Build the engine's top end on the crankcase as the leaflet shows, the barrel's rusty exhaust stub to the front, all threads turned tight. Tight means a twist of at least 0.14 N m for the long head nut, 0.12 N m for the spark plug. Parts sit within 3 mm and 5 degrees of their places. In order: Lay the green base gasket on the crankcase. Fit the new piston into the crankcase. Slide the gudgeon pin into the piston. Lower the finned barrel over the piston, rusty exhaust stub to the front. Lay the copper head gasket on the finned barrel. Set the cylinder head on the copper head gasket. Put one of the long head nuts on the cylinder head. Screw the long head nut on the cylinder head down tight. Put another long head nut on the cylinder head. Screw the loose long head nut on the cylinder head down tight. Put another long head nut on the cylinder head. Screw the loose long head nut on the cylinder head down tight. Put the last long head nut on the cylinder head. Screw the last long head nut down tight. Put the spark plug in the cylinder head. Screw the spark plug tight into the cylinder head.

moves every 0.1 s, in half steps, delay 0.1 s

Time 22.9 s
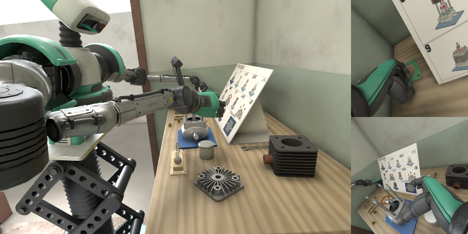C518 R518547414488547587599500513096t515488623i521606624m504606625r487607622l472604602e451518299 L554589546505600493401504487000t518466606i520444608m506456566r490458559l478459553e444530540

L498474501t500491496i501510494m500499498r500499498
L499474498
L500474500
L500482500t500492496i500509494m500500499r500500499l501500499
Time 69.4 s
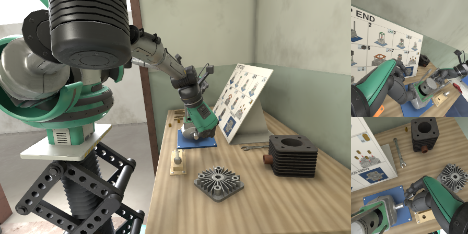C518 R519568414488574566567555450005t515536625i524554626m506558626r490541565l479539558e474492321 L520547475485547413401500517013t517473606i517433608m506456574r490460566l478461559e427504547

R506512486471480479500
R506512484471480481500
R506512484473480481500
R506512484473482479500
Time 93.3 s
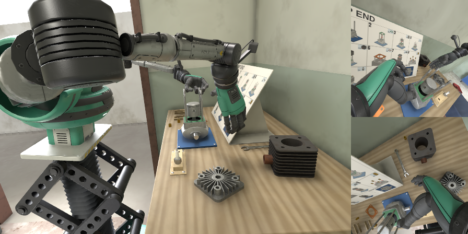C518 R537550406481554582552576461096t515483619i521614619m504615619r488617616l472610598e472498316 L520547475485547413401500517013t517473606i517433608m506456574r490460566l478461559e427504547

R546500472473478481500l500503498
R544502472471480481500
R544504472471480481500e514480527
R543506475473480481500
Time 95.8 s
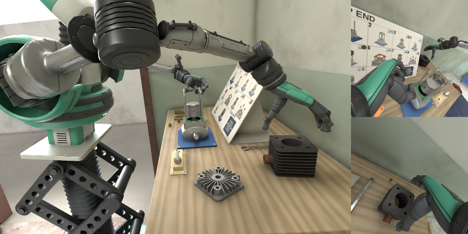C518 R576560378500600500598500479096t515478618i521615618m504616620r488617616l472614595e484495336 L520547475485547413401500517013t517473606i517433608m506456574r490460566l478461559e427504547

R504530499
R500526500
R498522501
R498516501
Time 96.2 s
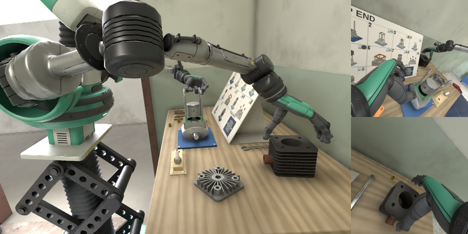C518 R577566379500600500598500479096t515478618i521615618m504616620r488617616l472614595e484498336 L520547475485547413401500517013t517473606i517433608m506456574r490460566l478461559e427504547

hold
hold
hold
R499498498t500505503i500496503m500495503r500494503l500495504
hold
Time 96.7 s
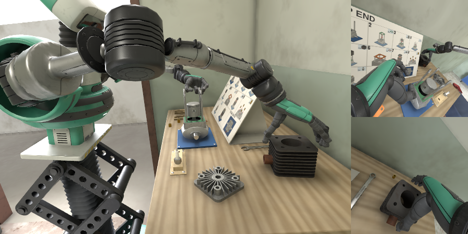C518 R577569379500600500598500479096t515478618i521615618m504616620r488617616l472614595e484499336 L520547475485547413401500517013t517473606i517433608m506456574r490460566l478461559e427504547

Ri500495503m500495503r500495503l500495503
Rt500506503i500494504m500495503r500496503l500495503
Ri500494503m500495503r500496502l500494504
Rt500505503i500495503m500495502r500495502l500496503
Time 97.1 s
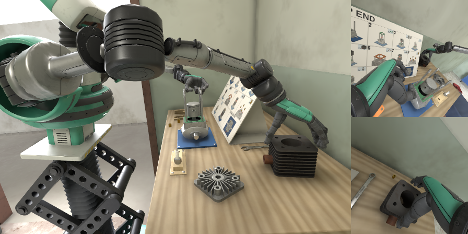C518 R577569378500600500598500479096t515483621i521610622m504610624r488611620l472607600e484499336 L520547475485547413401500517013t517473606i517433608m506456574r490460566l478461559e427504547

Rt500505502i500496502m500494501r500495501
Rt500504501i500496501m500495500l500498501
Rt500499500i500495501m500495500r500494500l500498501
Ri500494501m500495500r500495500
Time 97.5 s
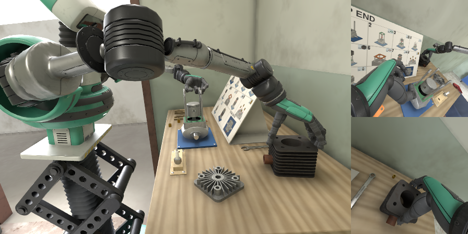C518 R577568378500600500598500479096t515488623i521603625m504603625r488605621l472603603e484499336 L520547475485547413401500517013t517473606i517433608m506456574r490460566l478461559e427504547

Rt500511503i500496501m500499500r500493500l500498501
Rt500528505i500489503m500495501l500496502
Rt501543503i500481503m500491501r500494501l500496502
Rt501546501i499476503m500488500r500492501
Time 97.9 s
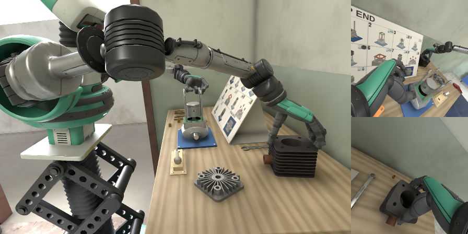C518 R577568378500600500598500479096t515490624i521601625m504601626r488601621l472599605e484499336 L520547475485547413401500517013t517473606i517433608m506456574r490460566l478461559e427504547

Rt501544501m500487500
hold
hold
R500498500
R500496500499496498500
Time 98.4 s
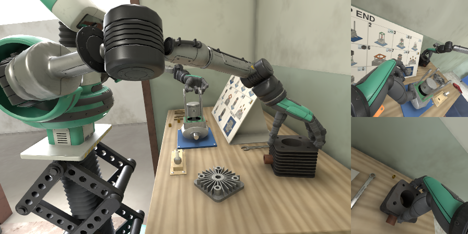C518 R577568378500600500598500479094t516492624i520601625m504601626r487601621l472597606e484499336 L520547475485547413401500517013t517473606i517433608m506456574r490460566l478461559e427504547

R500494500499478498500
R500494500499462498500
R501496502499470498500t496543500i501475503r501492501
Rt492543500e497494497
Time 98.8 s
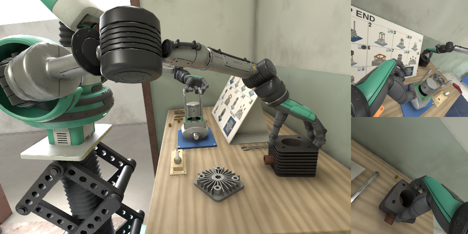C518 R577568378500600500600500496094t521492624i519601625m503600626r487598621l472597606e483499333 L520547475485547413401500517013t517473606i517433608m506456574r490460566l478461559e427504547

Rt490543500m502489500
hold
R499496498
R493496490
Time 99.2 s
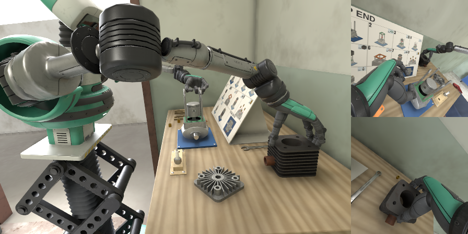C518 R577568379500600500600500498094t516491624i520601626m504600626r488599621l472597606e483499333 L520547475485547413401500517013t517473606i517433608m506456574r490460566l478461559e427504547

R488496481500498500500
R482496468t494542500i500476503m500488500
R477496457
R471496446
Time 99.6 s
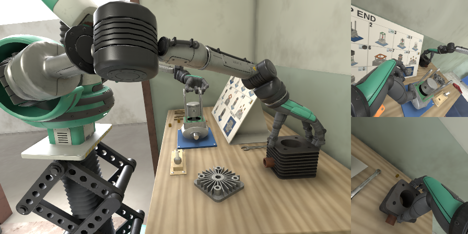C518 R574568375500600500600500499094t516492624i522601626m505601626r488600621l472597606e481498328 L520547475485547413401500517013t517473606i517433608m506456574r490460566l478461559e426504547

R470496442
R470496440
R470496440
R470496440e467494458
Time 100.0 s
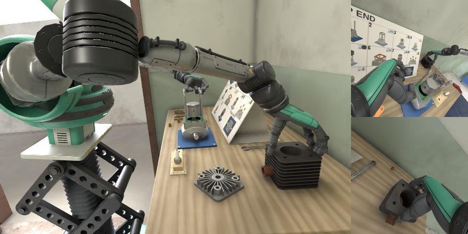C518 R568568364500600500600500499094t516492624i522601626m505601626r488600621l472597606e474498319 L520547475485547413401500517013t517473606i517433608m506456574r490460566l478461559e427504547

R468496443e463492459
R471496446
R473496452
R480496460
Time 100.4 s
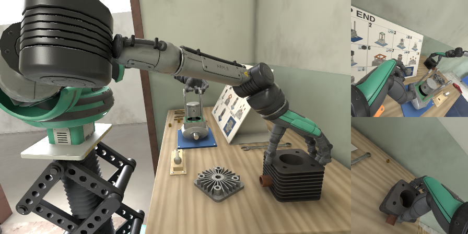C518 R563568355500600500600500499094t515492624i522601626m505601626r488600621l472597606e468498312 L520547475485547413401500517013t517473606i517433608m506456574r490460566l478461559e427504547

R485496469
R489496478
hold
hold
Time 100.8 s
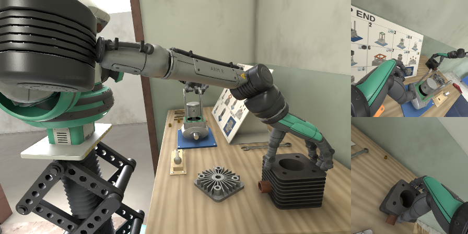C518 R561568351500600500600500499094t515492624i522601626m505601626r488600621l472597606e466498310 L520547475485547413401500517013t517473606i517433608m506456574r490460566l478461559e427504547

hold
Rt497531503i499482503m500490501r500493501
Rt499510502i500494501m500497500r500498501
Rt501500500i500501500m500501500r500501500
Rt501500500i500502500m500502500l500502499
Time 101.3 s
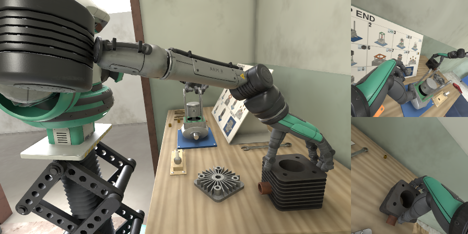C518 R561568351500600500600500499096t513490624i522601625m505602626r488601621l472597606e465498309 L520547475485547413401500517013t517473606i517433608m506456574r490460566l478461559e427504547

Rt500499500i500502500m500502500r500502500
Rt500498500i500501500m500502500r500503500l500503499
Rt500495499i500505498m500505499r500507500l500505498
Rt501491495i500510494m500510495r500513496l500508495
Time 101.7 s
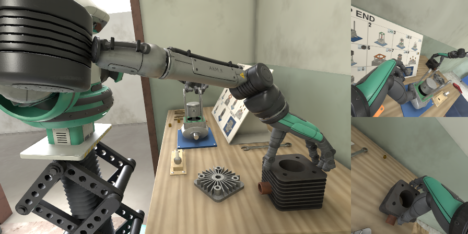C518 R561568350500600500600500499096t514488623i522604625m505605625r488605621l472601604e465498309 L520547475485547413401500517013t517473606i517433608m506456574r490460566l478461559e427504547

Rt501491495i499510495m499510495r500511495l501508495
Ri499507495r499507496l500511492
hold
Rl499504497
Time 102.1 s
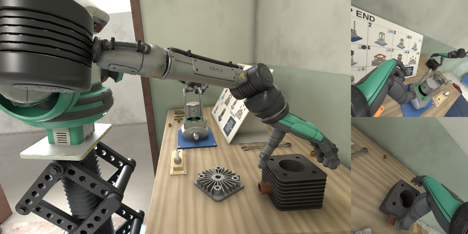C518 R561568350500600500600500499096t515479618i521614619m504615621r487616616l473610598e465498309 L520547475485547413401500517013t517473606i517433608m506456574r490460566l478461559e427504547

Ri500501500l499503498
hold
hold
hold
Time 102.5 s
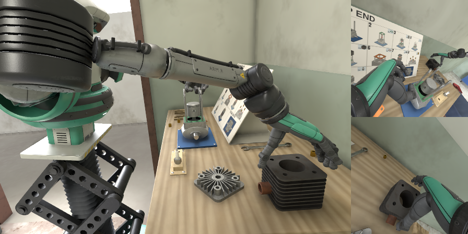C518 R561568350500600500600500499096t515479618i521615619m504615620r487616616l472613596e465498309 L520547475485547413401500517013t517473606i517433608m506456574r490460566l478461559e427504547

R500486500
R500470500
R500458500
R498458501
R498472501
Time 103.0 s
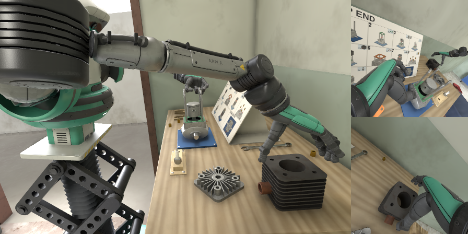C518 R561562350500600500600500499096t515479618i521615619m504615620r487616616l472613596e464496309 L520547475485547413401500517013t517473606i517433608m506456574r490460566l478461559e427504547

hold
hold
hold
hold
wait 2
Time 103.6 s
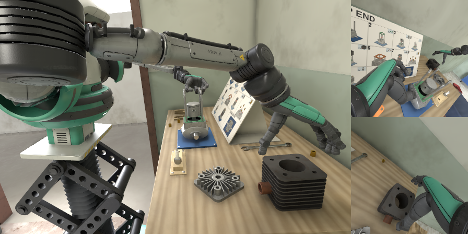C518 R561559350500600500600500499096t515479618i521615619m504615620r487616616l472613596e464496309 L520547475485547413401500517013t517473606i517433608m506456574r490460566l478461559e427504547

L501500502
L503500503 B499498500
L504500505 B498497500
L504498505 B497496500
L506496507 B497496500
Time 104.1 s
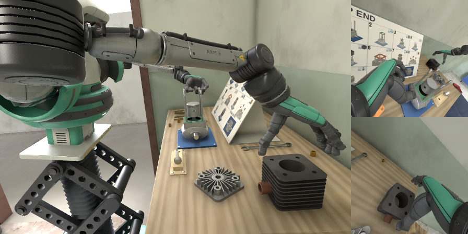C518 R560559350500600500600500499096t515479618i521615619m504615620r487616616l472613596e463496308 L520547475485547413401500517013t517473606i517433608m506456574r490460566l478461559e426505546

L508498512 B496494500
L510500514 B495493500
L510500514 B494492500
L511498516 B494492500
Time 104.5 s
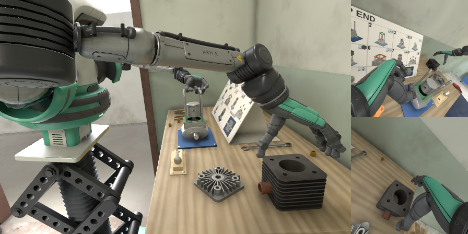C518 R559559347500600500600500499096t515479618i521615619m504615620r487616616l472613596e462496306 L520547475485547413401500517013t517473606i517433608m506456574r490460566l478461559e425507544

L513500517 B493491501
L516500520 B493490501
L517500522 B492489500
L517498522 B492489500
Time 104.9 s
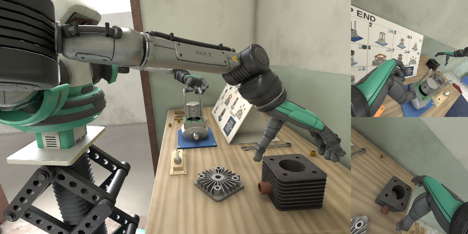C518 R556559344500600500600500499096t515479618i521615619m504615620r487616616l472613596e459496302 L520547475485547413401500517013t517473606i517433608m506456574r490460566l478461559e423511540

L517498522 B491488500
L518498524 B491487500
L520500525 B491487500
L520498525 B491487501
